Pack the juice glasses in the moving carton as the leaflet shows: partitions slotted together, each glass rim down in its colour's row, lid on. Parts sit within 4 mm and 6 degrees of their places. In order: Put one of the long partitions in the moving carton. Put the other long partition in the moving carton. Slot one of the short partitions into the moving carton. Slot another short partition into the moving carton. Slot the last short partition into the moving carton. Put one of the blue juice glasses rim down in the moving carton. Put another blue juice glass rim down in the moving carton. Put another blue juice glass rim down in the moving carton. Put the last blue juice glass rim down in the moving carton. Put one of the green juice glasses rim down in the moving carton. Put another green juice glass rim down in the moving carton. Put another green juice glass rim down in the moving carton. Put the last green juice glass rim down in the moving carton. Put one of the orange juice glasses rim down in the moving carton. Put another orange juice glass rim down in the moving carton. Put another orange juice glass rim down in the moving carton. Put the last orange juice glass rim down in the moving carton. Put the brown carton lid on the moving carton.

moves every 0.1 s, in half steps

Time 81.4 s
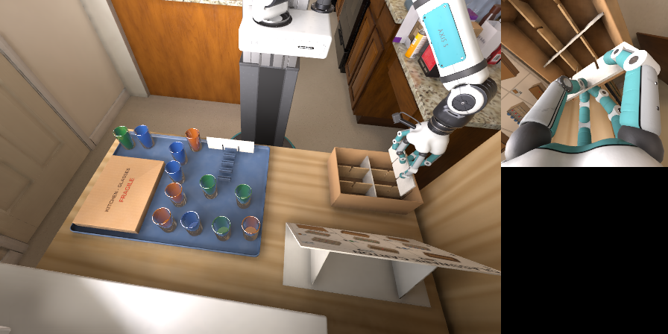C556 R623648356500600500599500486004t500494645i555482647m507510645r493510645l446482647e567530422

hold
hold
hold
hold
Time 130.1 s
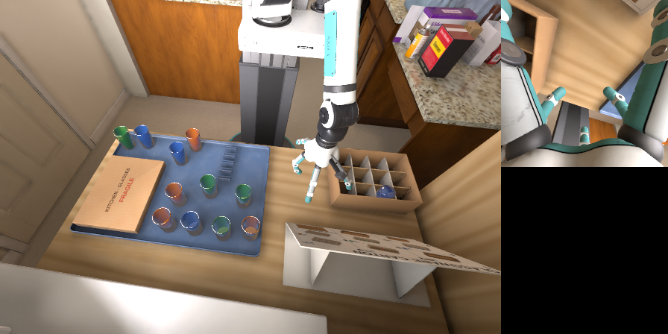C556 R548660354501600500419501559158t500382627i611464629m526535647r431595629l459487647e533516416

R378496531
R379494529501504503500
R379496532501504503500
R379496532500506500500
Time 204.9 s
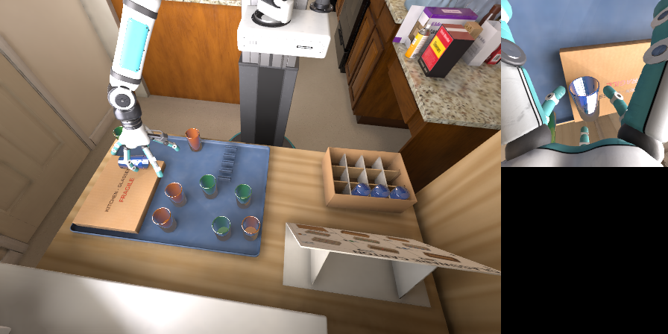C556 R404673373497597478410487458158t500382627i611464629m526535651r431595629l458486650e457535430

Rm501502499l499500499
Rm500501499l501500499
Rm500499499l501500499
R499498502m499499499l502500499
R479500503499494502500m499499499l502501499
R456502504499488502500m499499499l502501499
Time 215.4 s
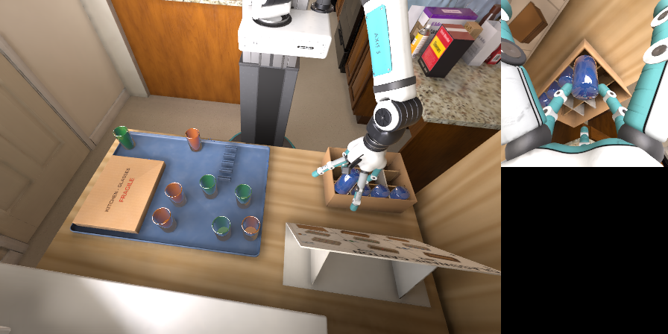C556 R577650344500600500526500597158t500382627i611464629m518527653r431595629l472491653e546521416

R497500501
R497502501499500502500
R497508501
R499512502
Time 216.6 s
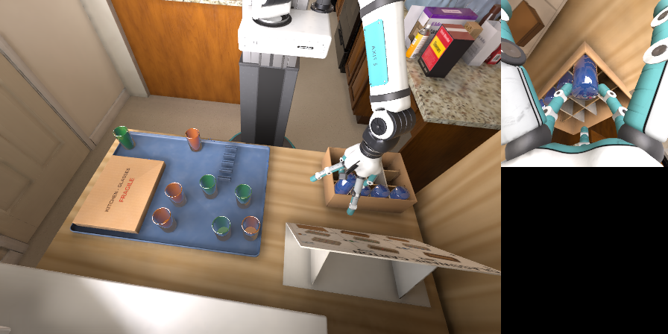C556 R577656343500600500526500597158t500382627i611464629m518527653r431595629l472491653e547525413

R497544501
R497540501
R498534503
R498524503
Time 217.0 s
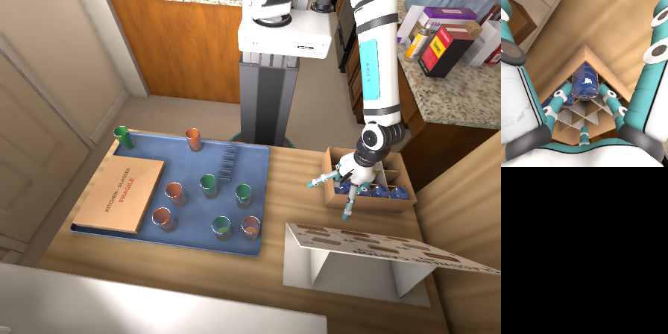C556 R577667343500600501526499597158t500382627i611464629m518527653r431595629l472491653e548531410

R498514503
R499504502
R499500502
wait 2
Rm497497499l504502499
hold
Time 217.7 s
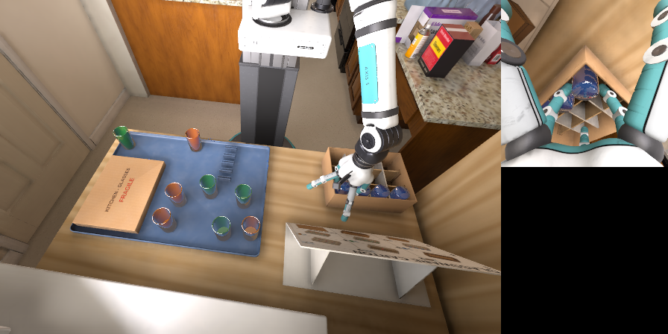C556 R577668343500600500526499597158t500382627i611464629m519526653r431595629l472490653e549533409

hold
Rm501501500l499500500
hold
hold
hold
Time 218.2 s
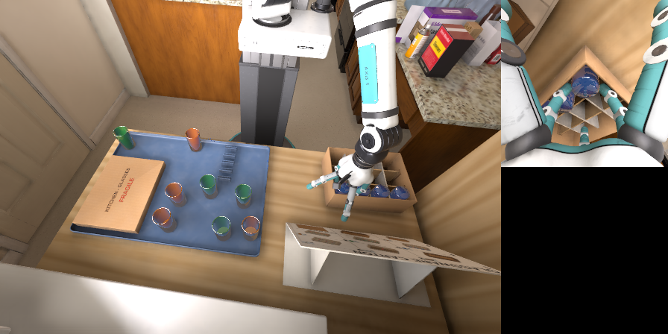C556 R577668343500600500526499597158t500382627i611464629m520527653r431595629l471490653e549533409

hold
hold
hold
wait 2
R496476502
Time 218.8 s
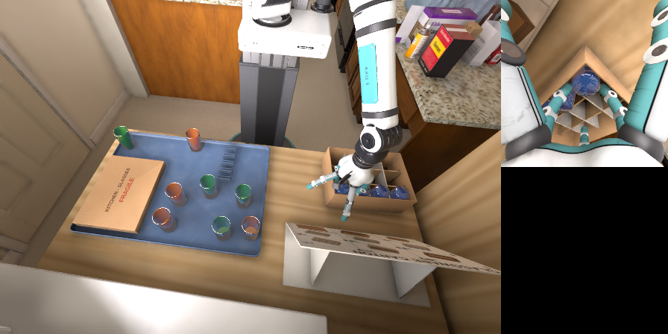C556 R577668343500600500526499597158t500382627i611464629m520527653r431595629l471490653e549533409

R489456502498502499500
R460458502498516499500
R427472501500530500500
R402484499502540501500
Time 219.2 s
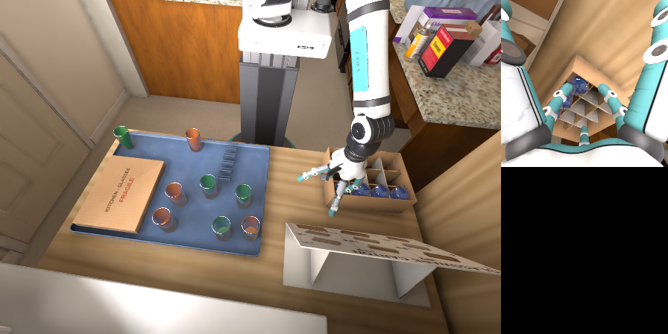C556 R568661343501600500537500593158t500382627i611464629m520527653r431595629l471490653e543526411

R390492498500544500500
R385494499500546500500
R383494498500546500500
R382494500500546500500
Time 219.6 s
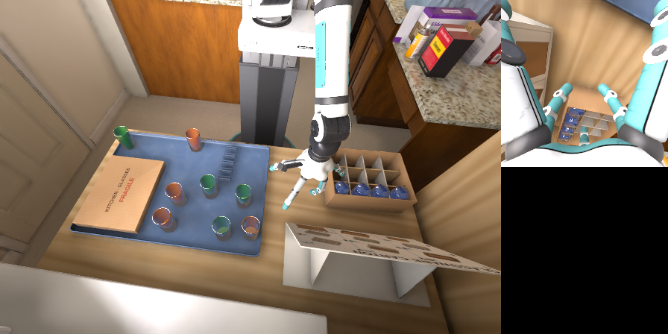C556 R541660342501600500569499572158t500382627i611464629m520527653r431595629l471490653e531522411

R382494500501546503500
R383494498501546503500
R385494499500548500500
R385494499500548500500
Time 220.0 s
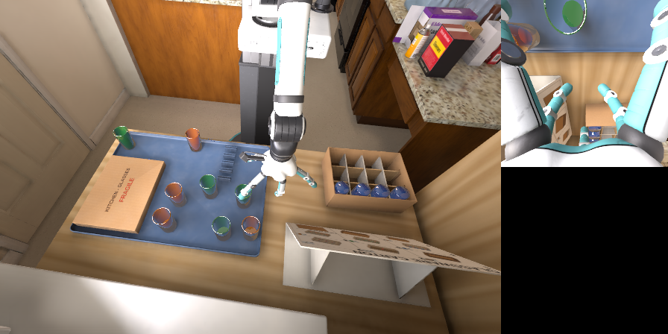C556 R516658341501600500590499543158t500382627i611464629m520527653r431595629l471490653e518520411

R386494500499546502500
R396494500499540502500
R412494498500534500500
R433496498502526501500
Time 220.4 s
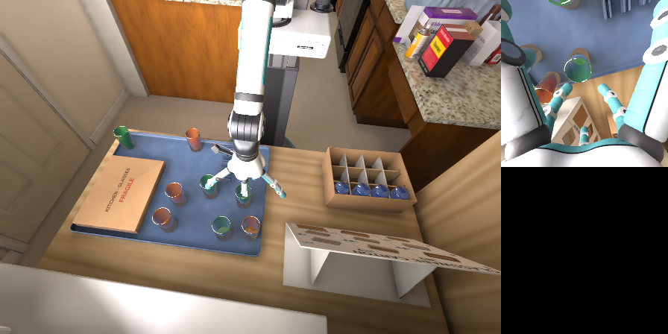C556 R495658341501600500599499515158t500382627i611464629m520527653r431595629l471490653e507521411

R454498500501518503500
R477498502499510502500
hold
hold
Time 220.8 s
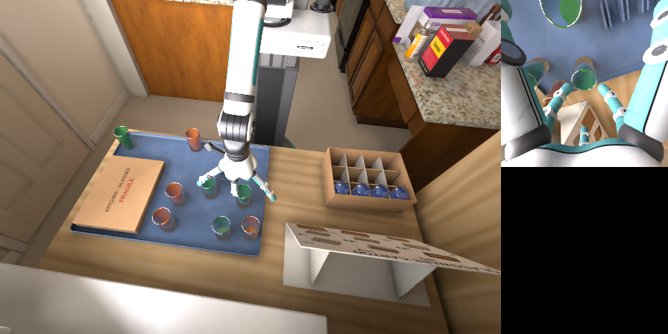C556 R490658341500600500600500509158t500382627i611464629m520527653r431595629l471490653e504522411

R499498502
Rm504505499l494498499
hold
Rm504505499l494498499
Rm504505499l494498499
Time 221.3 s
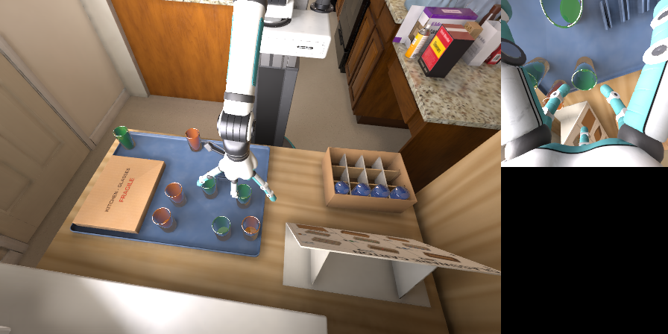C556 R490658341500600500600500509158t500382627i611464629m523532652r431595629l466489652e504522411

Rm504505499l494498499
Rm504505498l494498499
Rm503505498l494498498
Rm501503498l494498498
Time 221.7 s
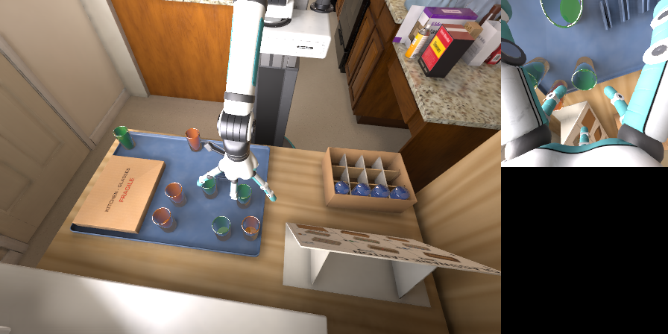C556 R490658341500600500600500509158t500382627i611464629m527537650r431595629l459487651e504522411

Rm499500498l496499498
Rm498498498l500500498
Rm498497498l502501498
Rl503501498
hold
R499500502
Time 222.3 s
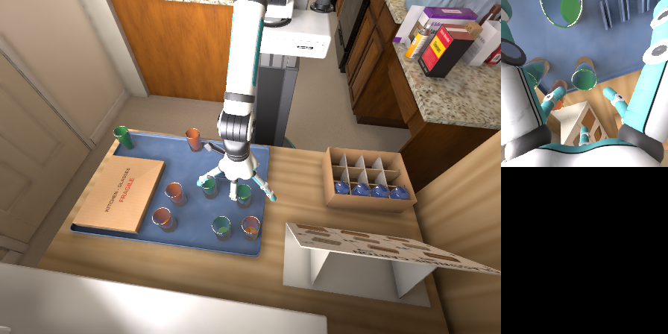C556 R490658341500600500600500509158t500382627i611464629m525535647r431595629l459487647e504522411

R502518501
R503538499
R503544499
R500538500501498498500
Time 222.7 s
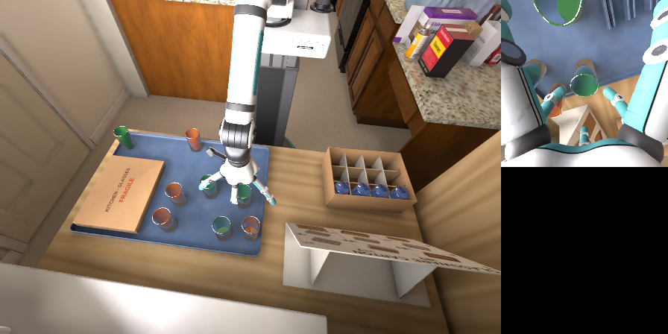C556 R491663340500600500600500509158t500382627i611464629m525535647r431595629l459487647e504526408

R499522502
R498506503500500500500
hold
hold
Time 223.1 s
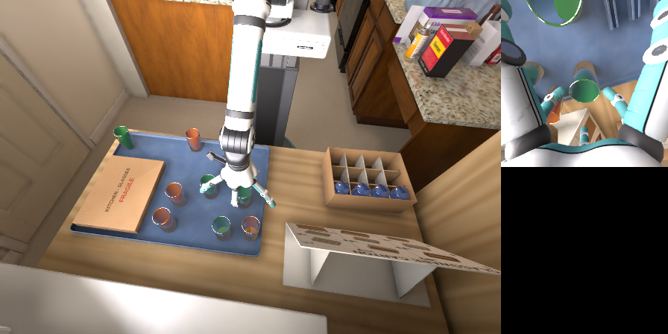C556 R491667340500600500600500510158t500382627i611464629m525535647r431595629l459487647e504528407

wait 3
Rm498496501l504501501
hold
Rm498496501l504501501
Rm497497501l504502501
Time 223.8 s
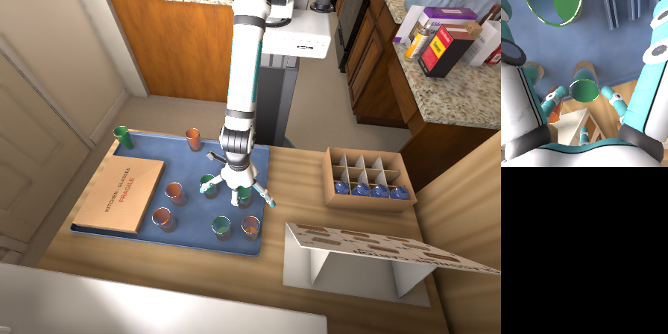C556 R491667340500600500600500510158t500382627i611464629m523532648r431595629l463488648e504528407

Rm497497501l504502501
Rm497497501l504502501
Rm498496501l504501501
Rm498496501l504501501
Rl504501501
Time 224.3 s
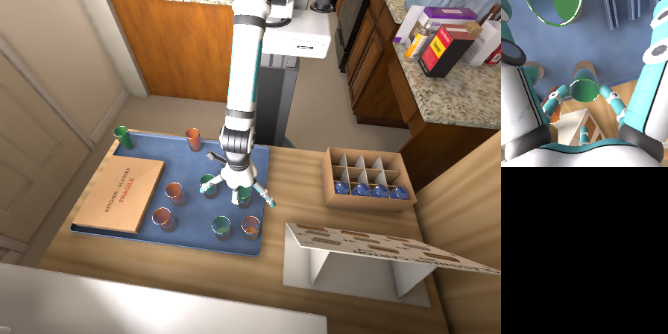C556 R491667340500600500600500510158t500382627i611464629m521529650r431595629l466489650e504528407

Rm497497501
Rm496497501l504502501
Rm495498501l504503501
R499494502
R499470502
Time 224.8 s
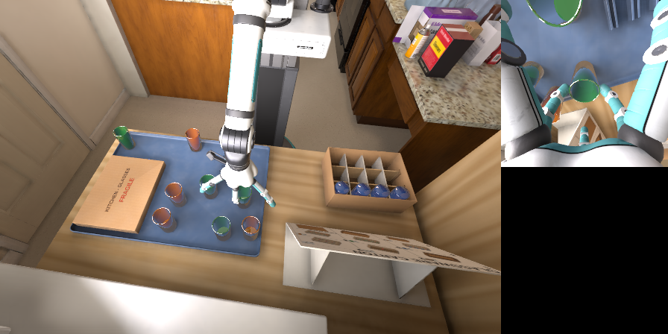C556 R491667340500600500600499510158t500382627i611464629m521529653r431595629l467489652e504528407

R499442502
R499416502
R498404503
R483404503500502500500
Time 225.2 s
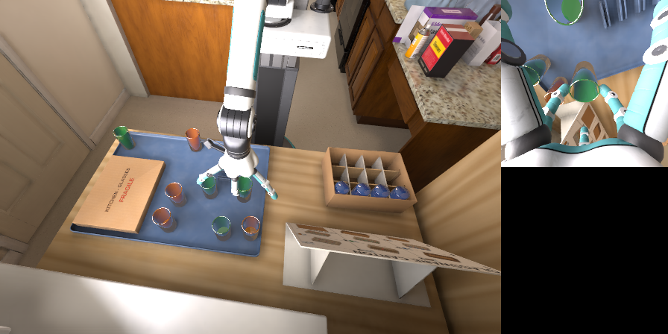C556 R491651340500600500600500510158t500382627i611464629m520529653r431595629l467489653e505518413

R464414503499508502500
R427442504498522506500
R397470505498536511500
R379492507497542512500
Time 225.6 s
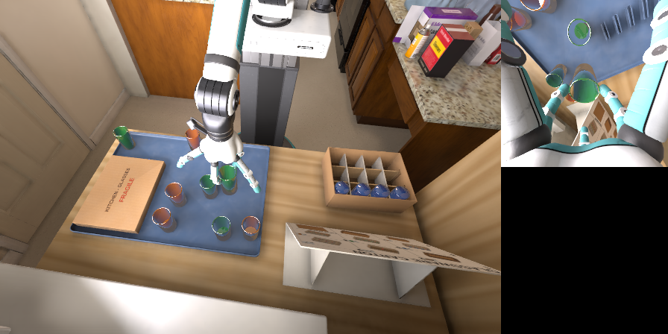C556 R477638341496600499600504494158t500382627i611464629m520529653r431595629l467489653e501513419

R376502508495542514500
R376506508495542514500
R377506506495540514500
R377506506494540513500
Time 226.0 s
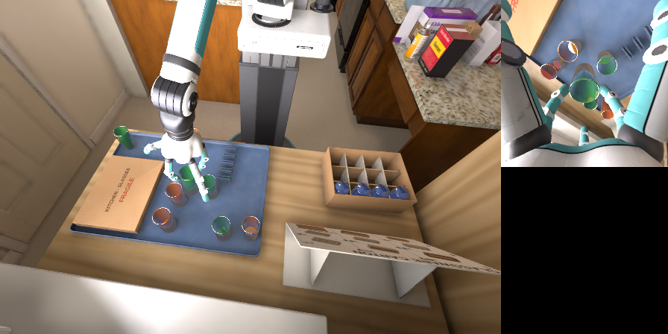C556 R449640342486599499592512463158t500382627i611464629m520529653r431595629l467489653e491517419

R377506506491540513500
R377504506488538514500
R379504507488538514500
R387508506489538512500
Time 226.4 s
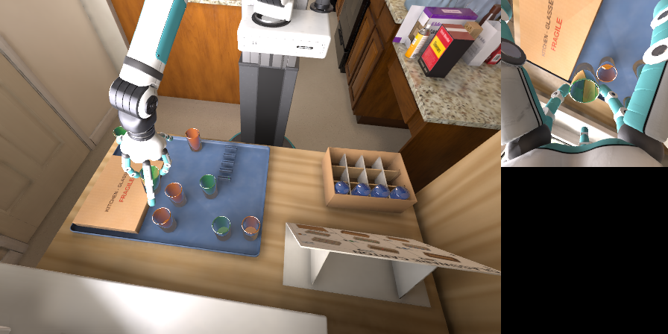C556 R422641343477597497576516437158t500382627i611464629m520529653r431595629l467489653e480524418

R402514506492534512500
R433530503494522508500
R464546503497510505500
R489550502
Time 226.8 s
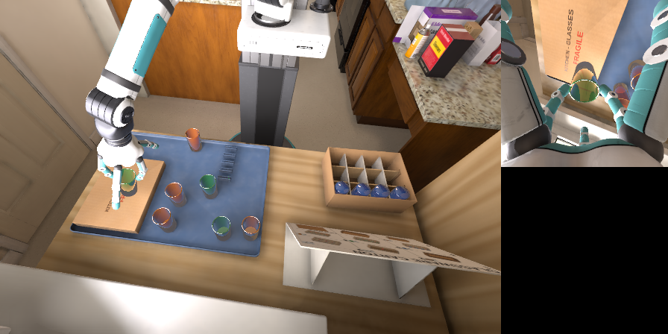C556 R407647344472596498563517424158t500382627i611464629m520529653r431595629l467489653e473534416

R499540502
R502520501499500502500
R502504501
hold
